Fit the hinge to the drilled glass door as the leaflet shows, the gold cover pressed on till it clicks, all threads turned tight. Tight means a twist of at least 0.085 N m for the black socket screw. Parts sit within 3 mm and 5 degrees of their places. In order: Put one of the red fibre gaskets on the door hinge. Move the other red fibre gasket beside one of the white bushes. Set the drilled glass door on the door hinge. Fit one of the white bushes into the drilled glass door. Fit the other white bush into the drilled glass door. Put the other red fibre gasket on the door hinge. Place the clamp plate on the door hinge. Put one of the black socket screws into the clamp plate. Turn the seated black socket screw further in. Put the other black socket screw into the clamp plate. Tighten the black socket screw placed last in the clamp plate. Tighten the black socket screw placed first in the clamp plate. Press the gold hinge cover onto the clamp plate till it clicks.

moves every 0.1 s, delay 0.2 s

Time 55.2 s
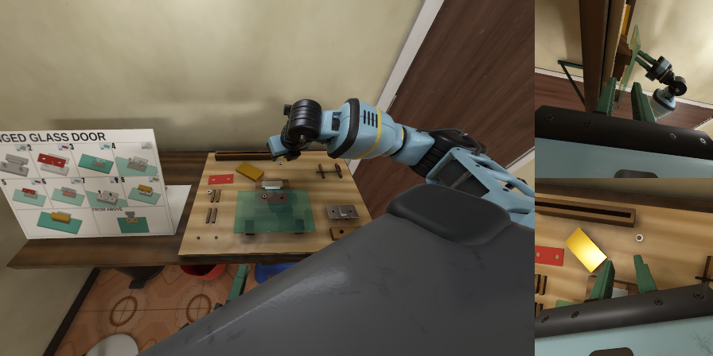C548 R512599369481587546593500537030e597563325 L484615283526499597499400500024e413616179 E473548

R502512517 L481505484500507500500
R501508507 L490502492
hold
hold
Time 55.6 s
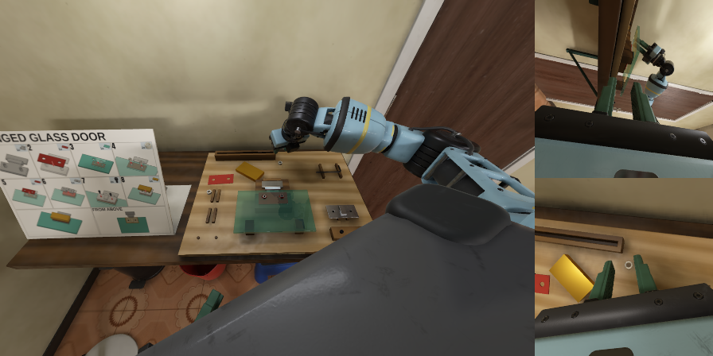C548 R515604382483587547594500535030e595563325 L472618272540499592499400499024e395601171 E473548

hold
R500510499
R500520499
R500525500499501500500
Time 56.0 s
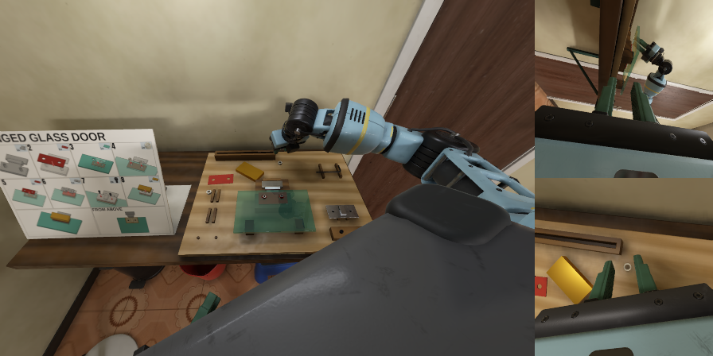C548 R515605383482586548594500535030e595564325 L471618272540499592499400499024e394600170 E473548

R500525500
R499520500
R500514500
R500507500
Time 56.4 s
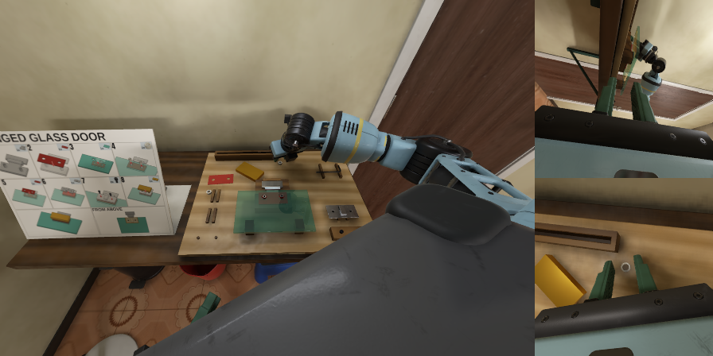C548 R515616383483587547594500534030e594567324 L471618272540499592499400499024e394600170 E473548

hold
hold
R500500500500500500481
hold
hold
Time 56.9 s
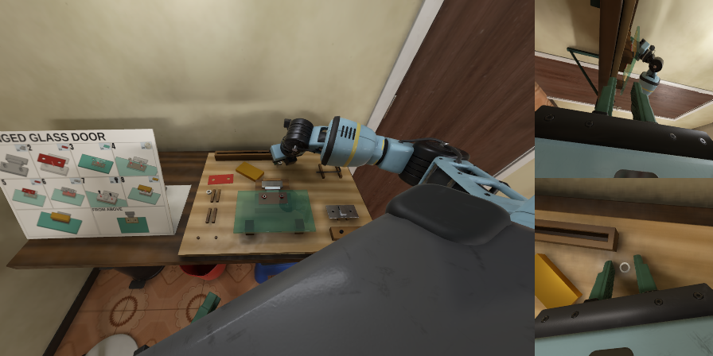C548 R515619383483587547594500534030e594569324 L471618272540499592499400499024e394600170 E473548

hold
hold
R500500500501500500496
hold
hold
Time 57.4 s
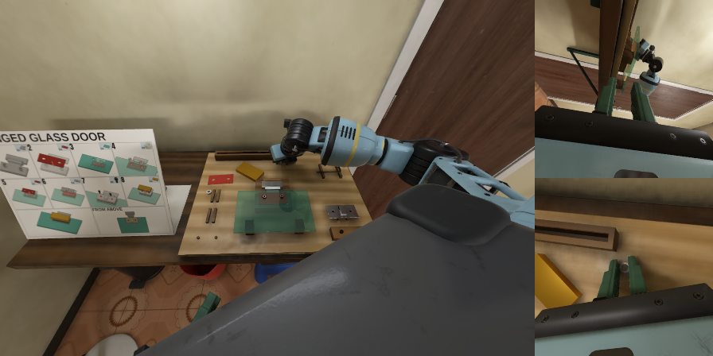C548 R515619383483587547594500534015e594569324 L471618272540499592499400499024e394600170 E473548

hold
R500490500
R500479499
R500469494
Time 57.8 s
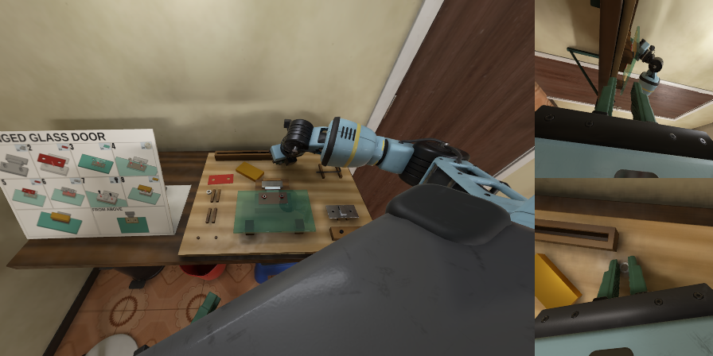C548 R515619383483586548594500534015e594569324 L471618272540499592499400499024e394600170 E473548

R500465486
R499474472
R499489458e510494497
R499498452
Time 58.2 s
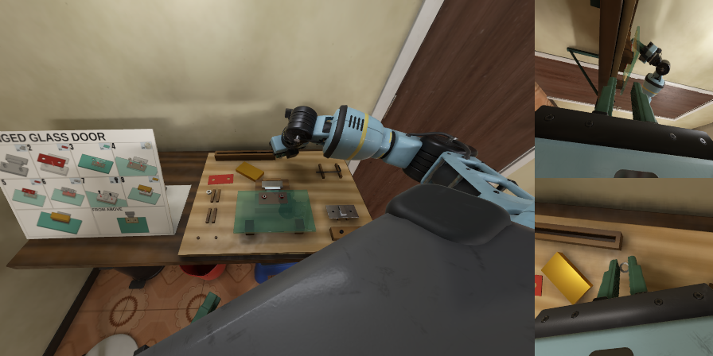C548 R515607380483586548594500534015e596565325 L471618272540499592499400499024e394600170 E473548

R499499450
R498501449
R498501450
R499501453
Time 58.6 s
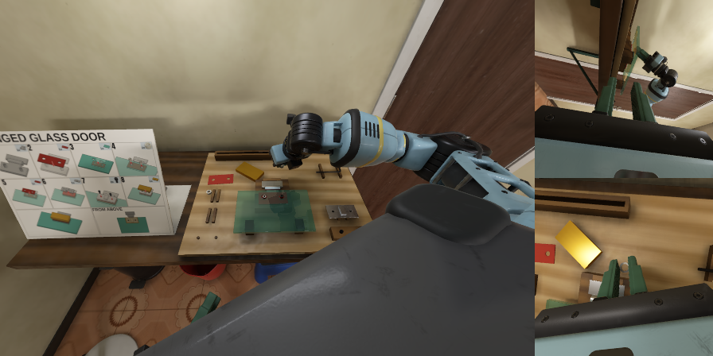C548 R514603360483586548594500534015e599564323 L471618272540499592499400499024e394600170 E473548

R499502458
R499506470e494505502
R499508482
R499506492 L500500500
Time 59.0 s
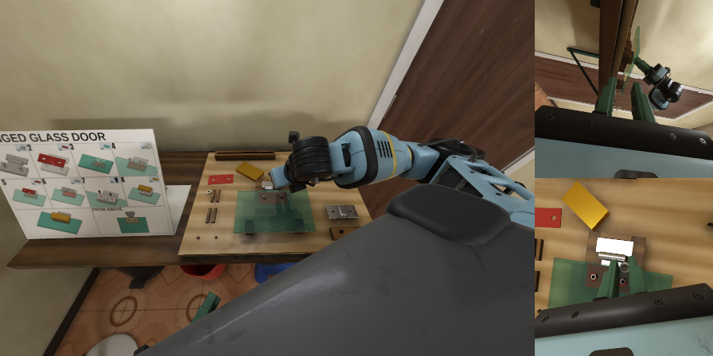C548 R513603340483586548594500534015e599567323 L471618272540499592499400499024e394600171 E473548

hold
hold
R500500500
hold
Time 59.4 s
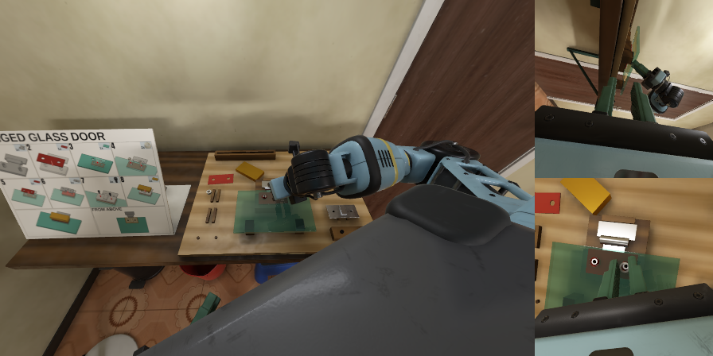C548 R513605335483586548594499534015e597568323 L471617271540499592499400499024e394600170 E473548

R500502501
R500504501
R500505501
R500504500
R500503500
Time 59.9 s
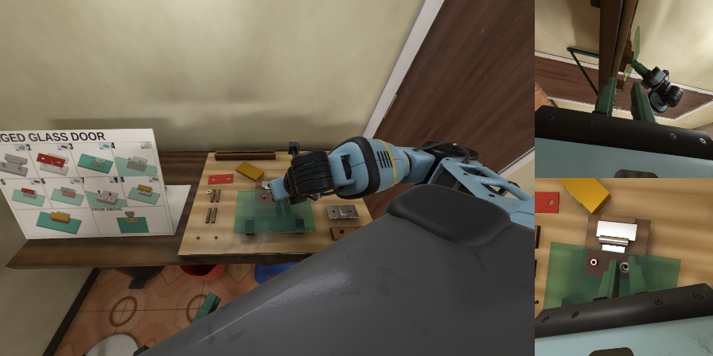C548 R513606335483586548594500534015e598568322 L471617271540499592499400499024e394600170 E473548

R500502500
hold
hold
hold
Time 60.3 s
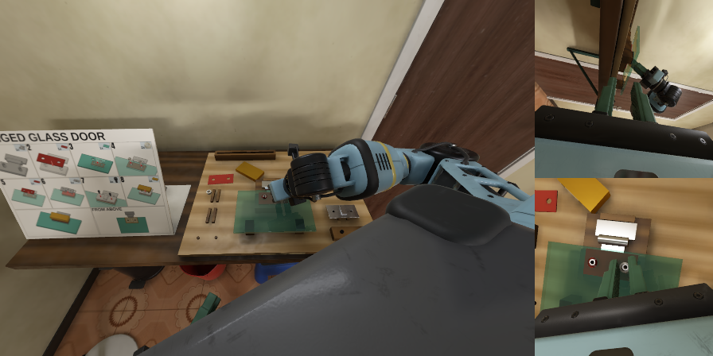C548 R513608335483586548594499534015e598569322 L471617271540499592499400499024e394600170 E473548

R500501500
R500502500500500500510
R500501500500500500506
hold
R500500500
hold
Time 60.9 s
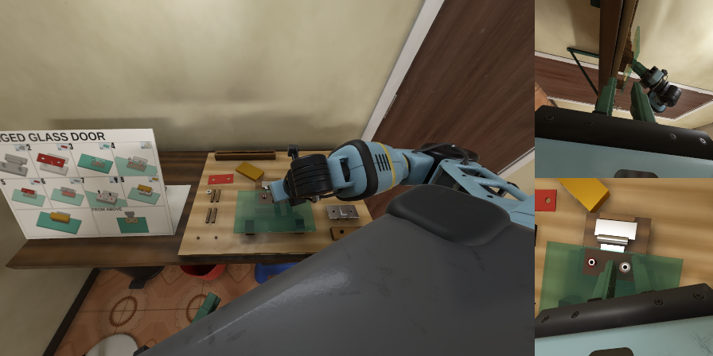C548 R513608335483586548594499534025e598569322 L471617271540499592499400499024e394600170 E473548

hold
hold
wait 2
R499489500
R494479501500497500509
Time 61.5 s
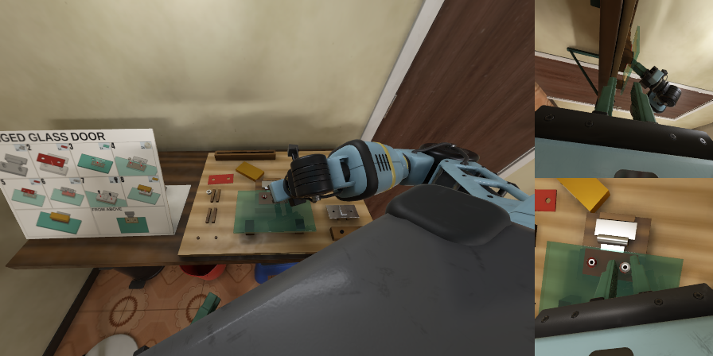C548 R513608335483586548594499534021e598569322 L471617271540499592499400499024e394600170 E473548

R477482504500489500500
R458490508500480500500
R447496510500475500500
R445499510500474501500e469498510
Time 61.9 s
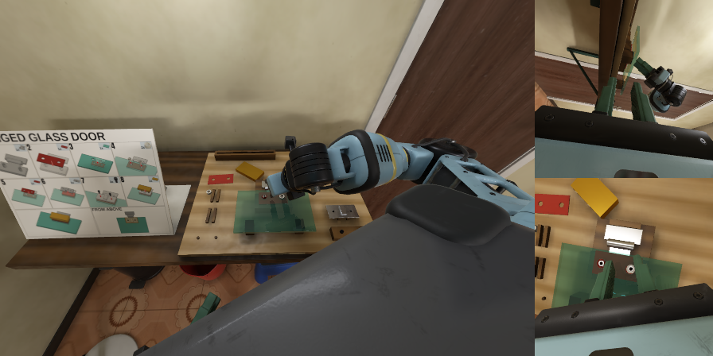C548 R508602336480586546591500541030e595567324 L471617271540499592499400499024e394600170 E473548

R444500509500473501500
R444500509500472501500
R445501509500473501500
R446500509501473501500
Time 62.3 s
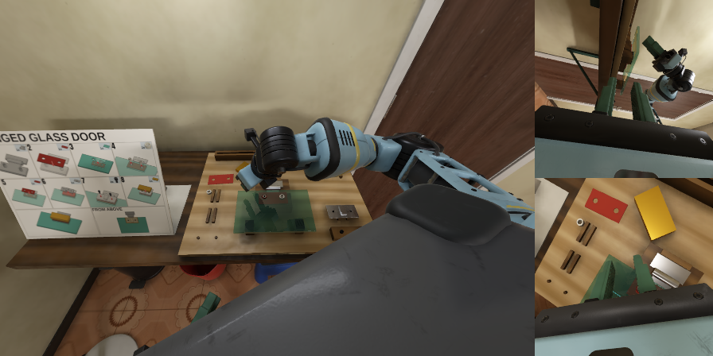C548 R485601341464586535569500572030e581567329 L471618271540499592499400499024e394600170 E473548

R448501509501474501500
R452502508500476501500
R465507506500482501500
R480510503500490501500
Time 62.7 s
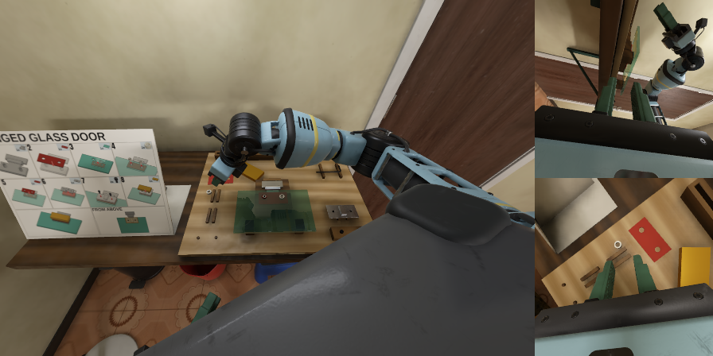C548 R462602345452586518535500594030e564567332 L471618271540499592499400499024e394600170 E473548

R492507501500496501500
R498502501
hold
hold
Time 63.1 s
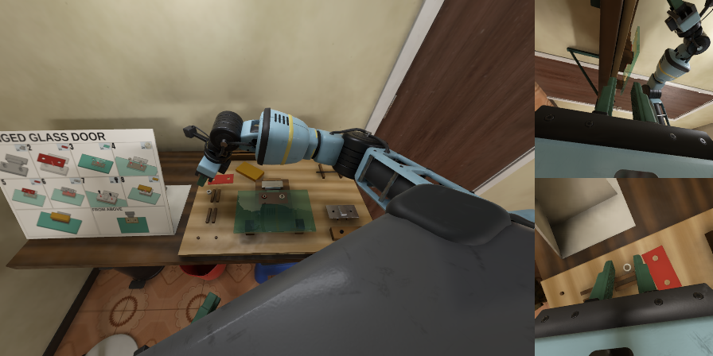C548 R451605346449586508517501599030e555567331 L471618271540499592499400499024e394600170 E473548

R500510499
R500520498
R500525498
R500525499
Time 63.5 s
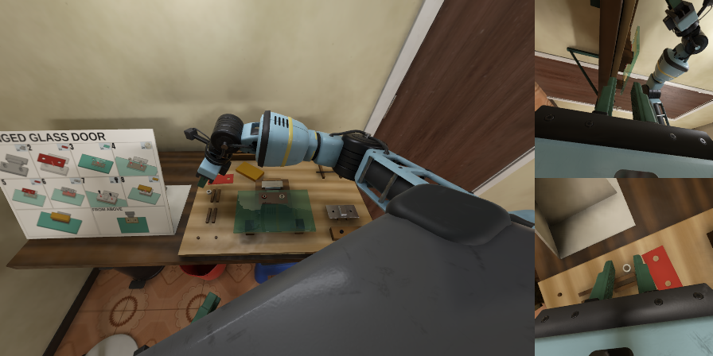C548 R451608346449586508517501598030e555568331 L471618271540499592499400499024e394600170 E473548

R500520500
R500514500
R500508500
hold
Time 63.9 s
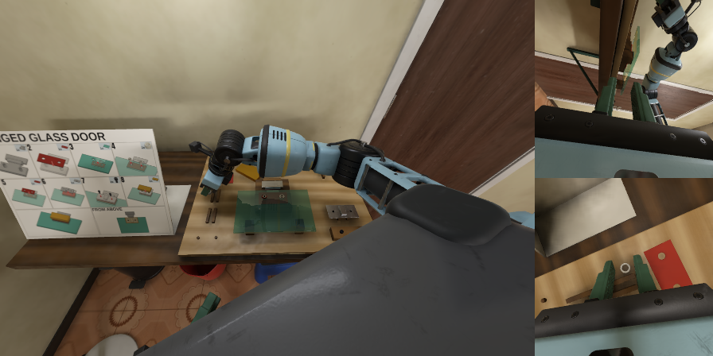C548 R451617346449586508517501598030e555573329 L471618271540499592499400499024e394600170 E473548

hold
R500499500500499499481
hold
R500500500500500500500
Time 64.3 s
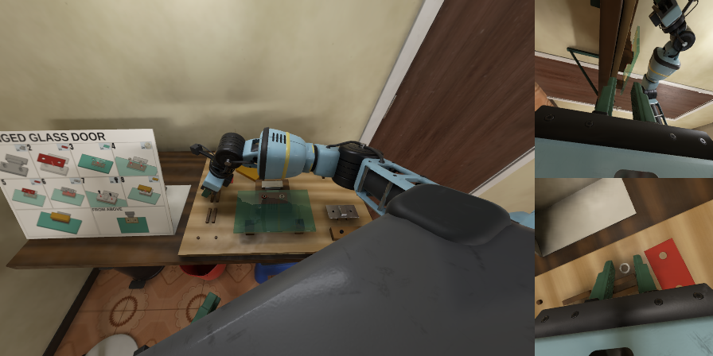C548 R451618346449586508517501599030e555574329 L471618271540499592499400499024e394600170 E473548

hold
hold
hold
R500488500
R502476499500501500500
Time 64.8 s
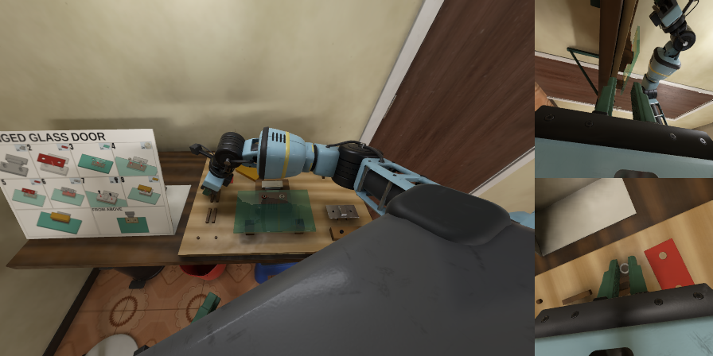C548 R451618346449586508517500599015e555574329 L471618271540499592499400499024e394600170 E473548

R510467498500505500500
R521467496500509500500e520484507
R534478494500514500500
R542494491500517500500
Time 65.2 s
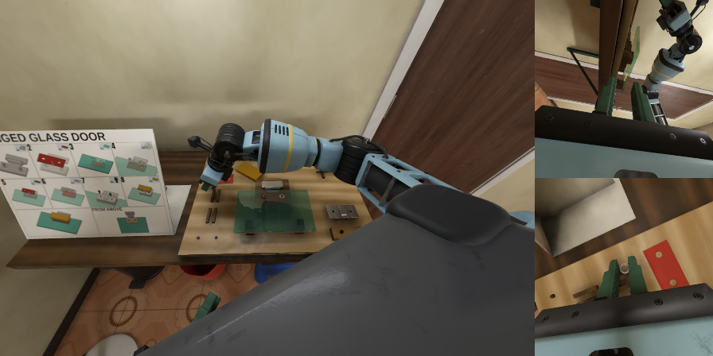C548 R453610346450586510520500598015e557570330 L471618271540499592499400499024e394600170 E473548

R545500490500519500500
R546500490499519499500
R545500490499519499500
R545500491499519499500
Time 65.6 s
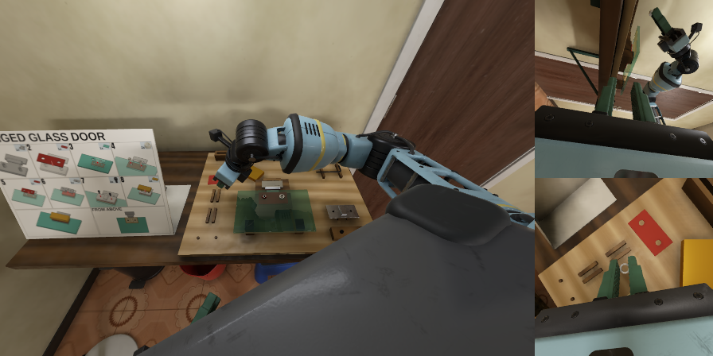C548 R470604342453585522543500590015e572568331 L471617271540499592499400499024e394600170 E473548

R545500491500519500500
R541502491500518500500
R531506493499513499500
R519508496499508499500
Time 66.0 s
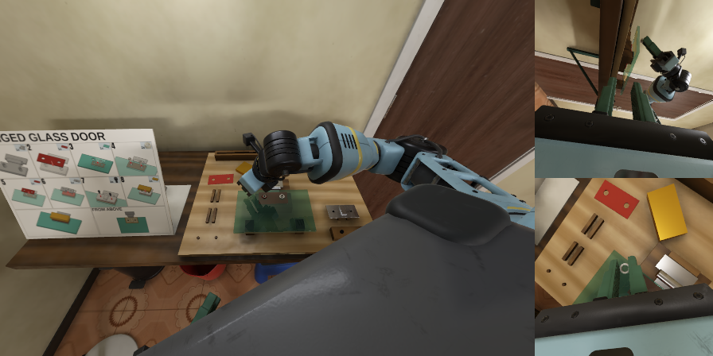C548 R489603337461586534567501574015e587568327 L471617271540499592499400499024e394600170 E473548

R509506498500504499500
hold
R500501500
hold
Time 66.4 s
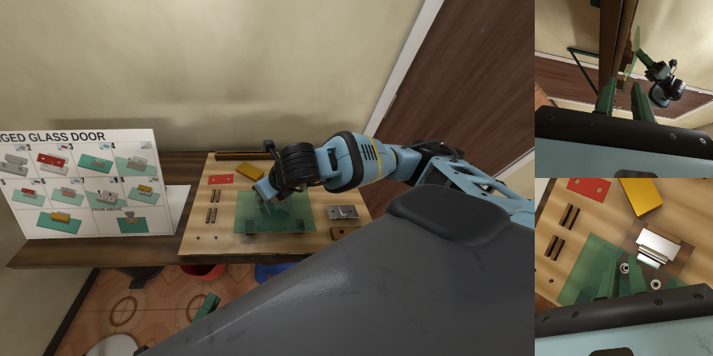C548 R499606335467586539577500564015e593569324 L471617271540499592499400499024e394600170 E473548

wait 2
R499501500
R499502500
R500503500e501498500
R500504500
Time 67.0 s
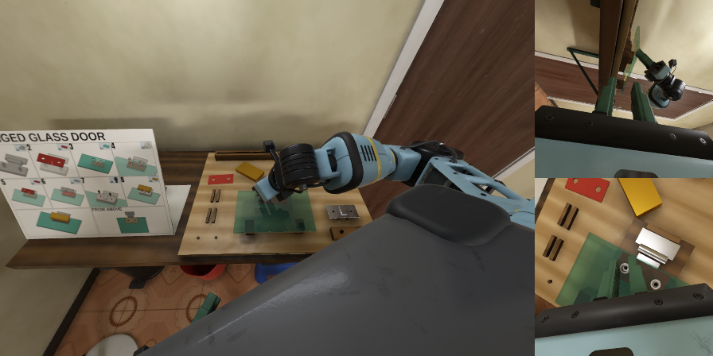C548 R499606335467586539577500564015e592569324 L471617271540499592499400499024e394600170 E473548

R500503501
hold
hold
R500501500
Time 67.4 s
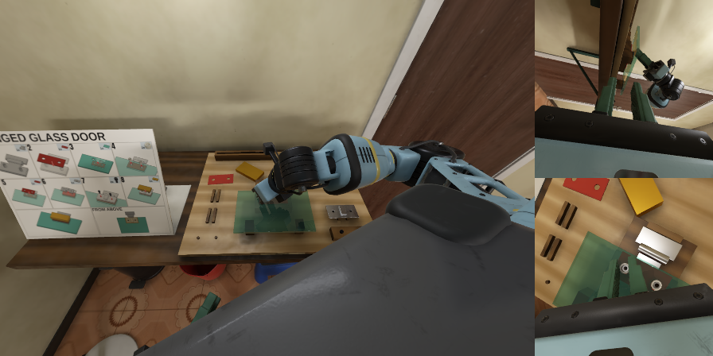C548 R499608335467586539577500564015e593569324 L471618271540499592499400499024e394600170 E473548

R500502500500500500510
R500502500500500500506
hold
hold
hold
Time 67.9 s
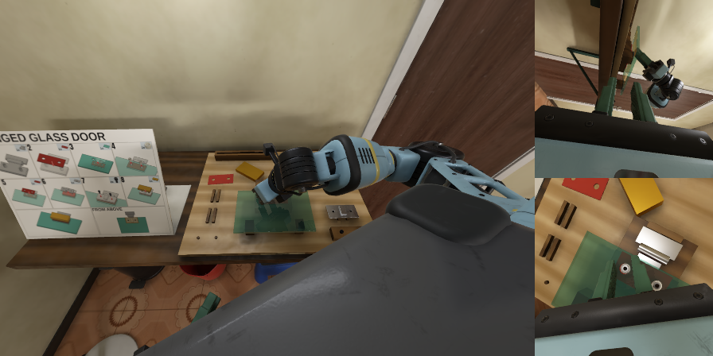C548 R499608335467586539577500564021e593570324 L471618271540499592499400499024e394600170 E473548

hold
R500496500
R500492500500500500486
R500493500
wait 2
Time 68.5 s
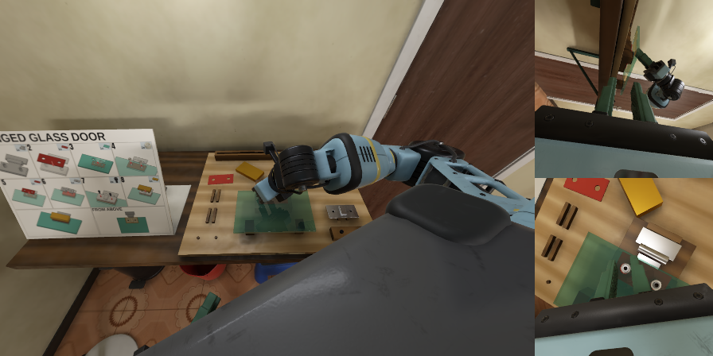C548 R499607335467586539577500564014e593569325 L471618271540499592499400499024e394600170 E473548

hold
R500503500
R500506500
R500506500
R500505501
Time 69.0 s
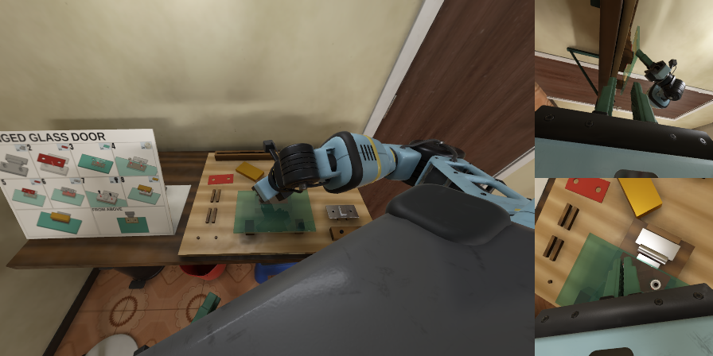C548 R499606335467586539577500564003e593569325 L471618271540499592499400499024e394600170 E473548

hold
R500501500
hold
hold
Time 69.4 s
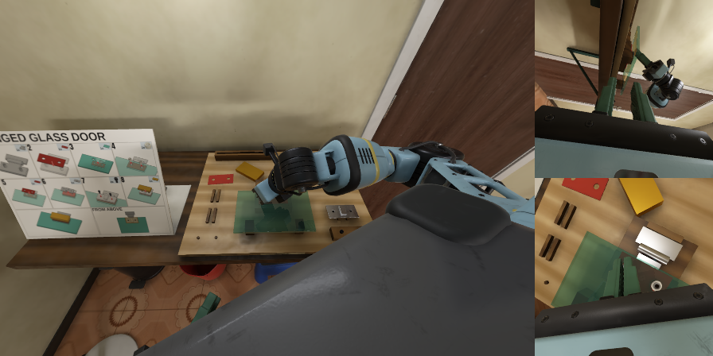C548 R499608336467586539577500564003e593570324 L471618271540499592499400499024e394600170 E473548

R499491500
R497482502500498500540
R486482509500491501540
R473488517500483501540
R466494521500478500538
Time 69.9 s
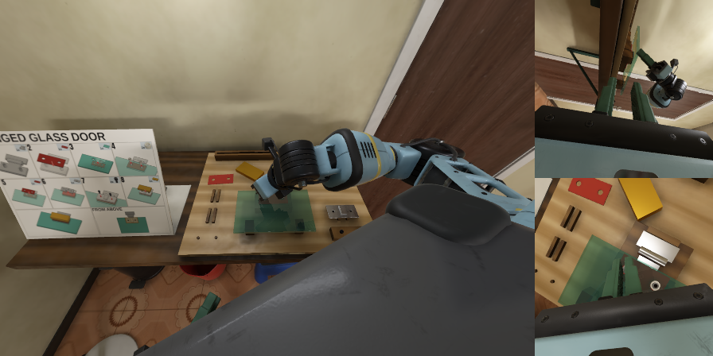C548 R497604336466586538575500566013e592568325 L471618271540499592499400499024e394600170 E473548

R463499522501476500500e480494508
R463501522501475501500
R463501523501475501500
R463502523500475501500
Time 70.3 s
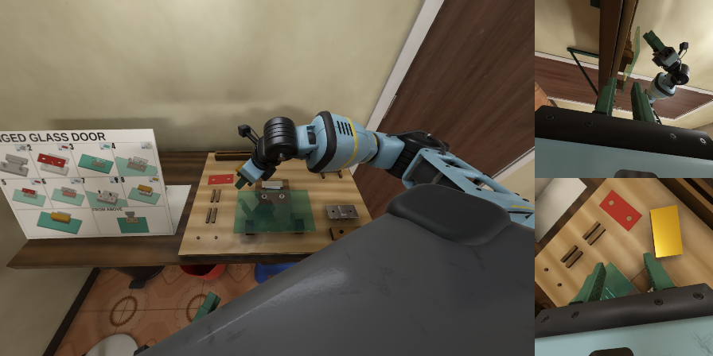C548 R482602346455586525549500587058e585566328 L471618272540499592499400499024e394600170 E473548

R463502523500475501500
R465502521501477501500
R469504519501479501500
R478507514501484501500
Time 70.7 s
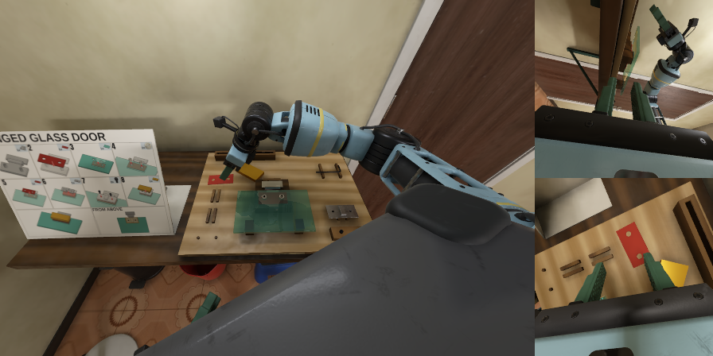C548 R467603356448585506514501599058e571565332 L471618272540499592499400499024e394600170 E473548

R488509508501491500500
R495507504501496500500
hold
hold
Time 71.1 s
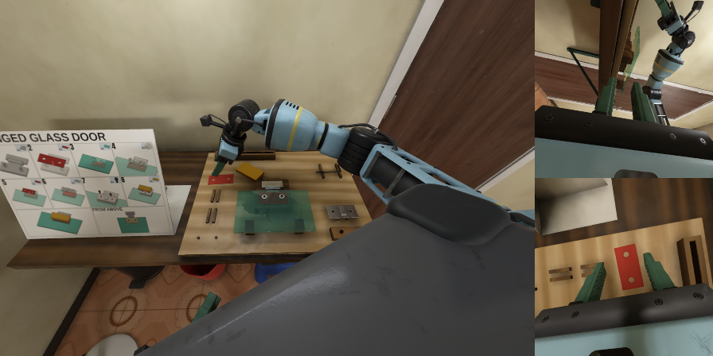C548 R458606361448585496493500600058e558565332 L471618272540499592499400499024e394600170 E473548

hold
R500510500
R500520500
R500526500
R499525500
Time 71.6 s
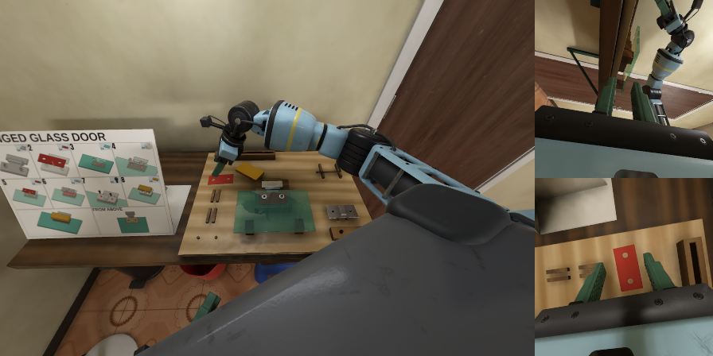C548 R458607361447585497493500600058e558566332 L471618272540499592499400499024e394600171 E473548

R499522500
R500515500500501500500
R501508500
hold
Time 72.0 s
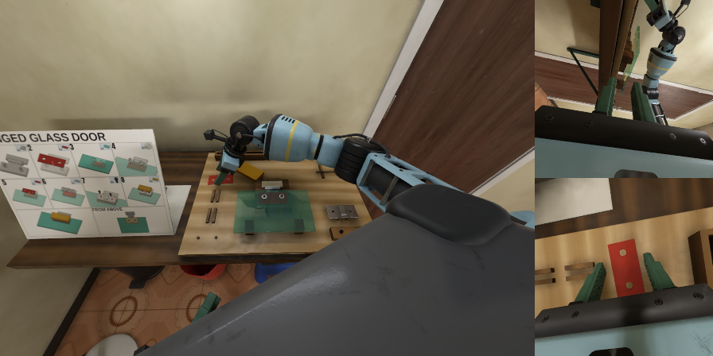C548 R458618361448585496493500600058e557571330 L471618272540499592499400499024e394600170 E473548

R500502500500500500482
hold
hold
hold
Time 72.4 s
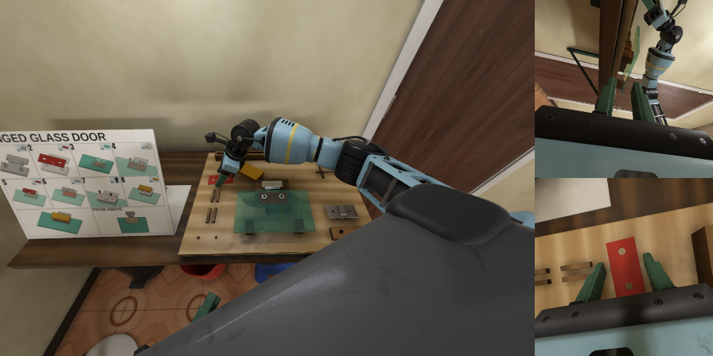C548 R458620361447585497494500600050e557572330 L471618272540499592499400499024e394600171 E473548

hold
hold
R500491501
R501479500
R507466496
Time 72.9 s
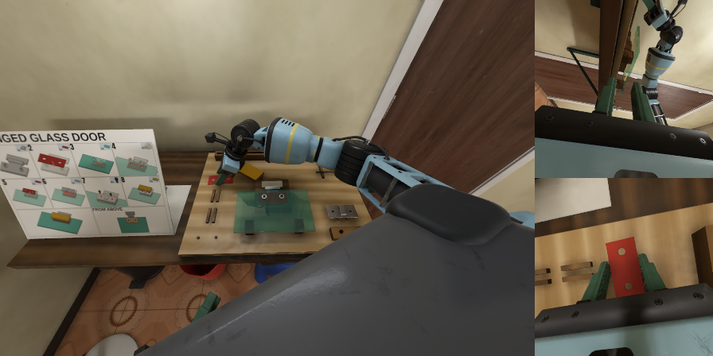C548 R458619361447585496494500600044e557572330 L471618272540499592499400499024e394600171 E473548

R516464490
R530475483500501500500
R542490476499502500500
R547499473
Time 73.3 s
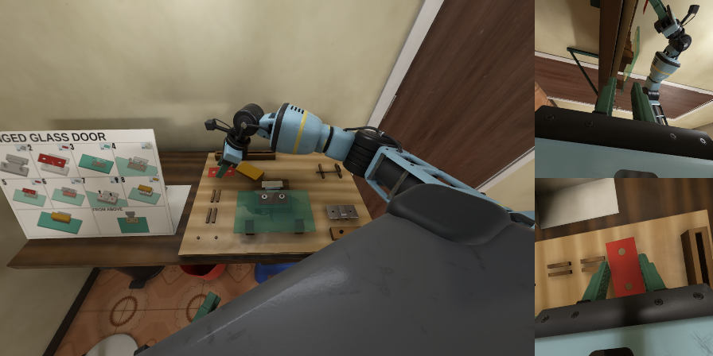C548 R463606358447585497494499600044e562567332 L471618272540499592499400499024e394600171 E473548

R547500473499501500500
R547501473499502500500
R547500473
R545500474499501500500
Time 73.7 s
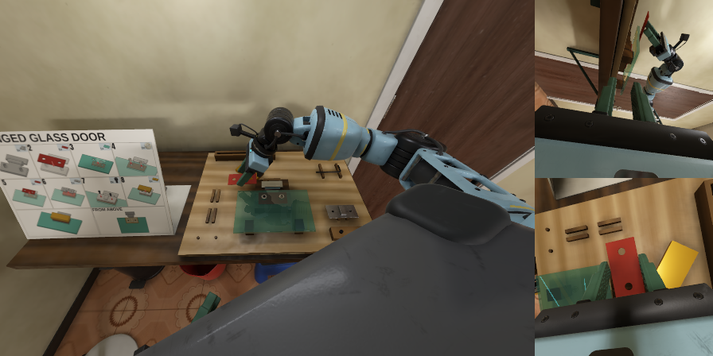C548 R483605347447585499497500600044e584566329 L471618272540499592499400499024e394600170 E473548

R541502476499501500500
R530506482499501500500
R518508489e519493490
R508506495
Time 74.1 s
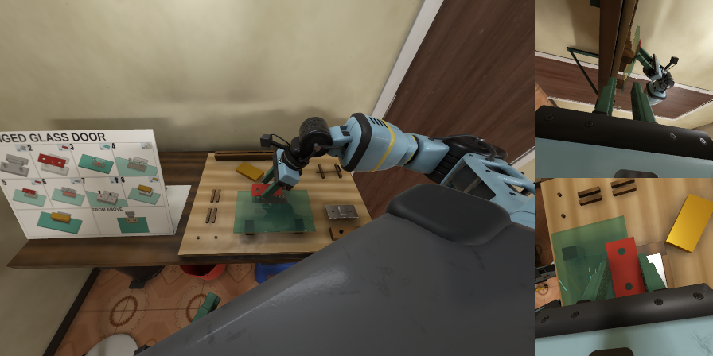C548 R501605336447585500499500600044e604564321 L471618272540499592499400499024e394600171 E473548

R502502499
hold
hold
R500502500
R500503501
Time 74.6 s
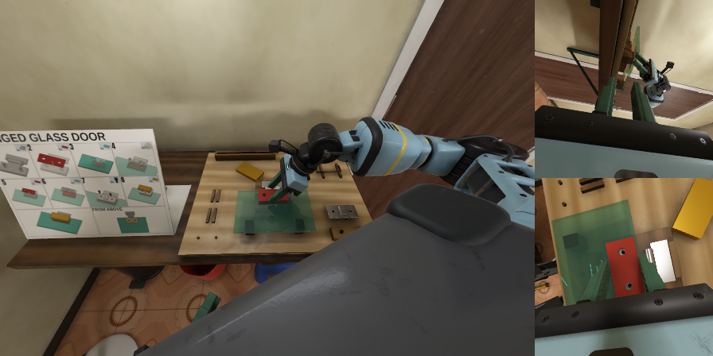C548 R504607334447585499500501600044e609562318 L471618272540499592499400499024e394600170 E473548

R500504501
R500504500
R500504500
hold
